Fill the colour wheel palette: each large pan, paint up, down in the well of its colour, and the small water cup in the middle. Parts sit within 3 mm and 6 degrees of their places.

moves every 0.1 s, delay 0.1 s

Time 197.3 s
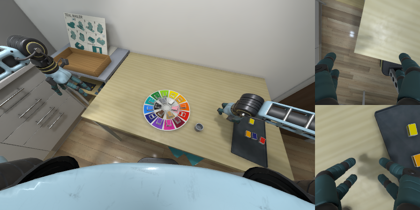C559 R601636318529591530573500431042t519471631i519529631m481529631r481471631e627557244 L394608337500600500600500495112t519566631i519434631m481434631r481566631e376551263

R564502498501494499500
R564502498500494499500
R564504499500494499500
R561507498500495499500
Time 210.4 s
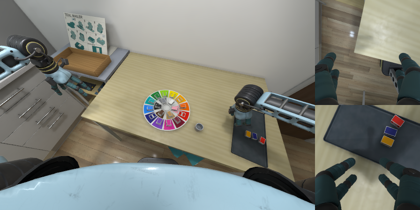C559 R612635310542591497493501400043t519470631i519530631m481530631r481470631e626559250 L394608337500600500600500495112t519566631i519434631m481434631r481566631e376551263

R556502461500524500500
R555504461500524500500
R554505461500524499500
R549509465500523499500
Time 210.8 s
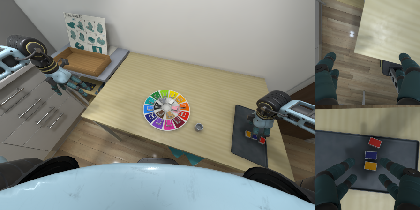C559 R631636296539591485465500406043t519470631i519530631m481530631r481470631e628556237 L394608337500600500600500495112t519566631i519434631m481434631r481566631e376551263

R542512469500521499500
R530516478500517499500
R518516486500513499500
R508512494500508500500
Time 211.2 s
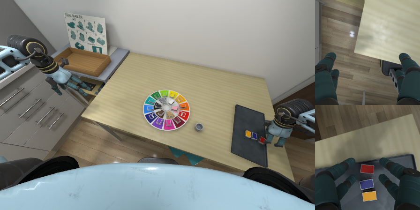C559 R646640286534591476442500419043t519470631i519530631m481530631r481470631e628554232 L394608337500600500600500495112t519566631i519434631m481434631r481566631e376551263

R502506497
R500501499500501500500
hold
hold
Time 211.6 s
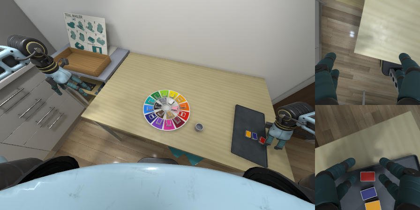C559 R648643284532591473436500423043t519470631i519530631m481530631r481470631e628555233 L394608337500600500600500495112t519566631i519434631m481434631r481566631e376551263

hold
R499500500
R498500500
R498500500
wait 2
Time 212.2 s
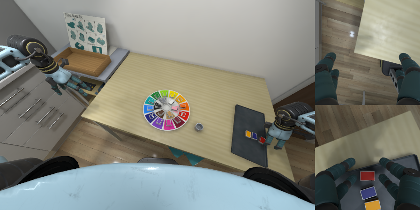C559 R648644284533591473436500423043t519470631i519530631m481530631r481470631e628555233 L394608337500600500600500495112t519566631i519434631m481434631r481566631e376551263

hold
R500505500
R500510500
R500514499
R499513499
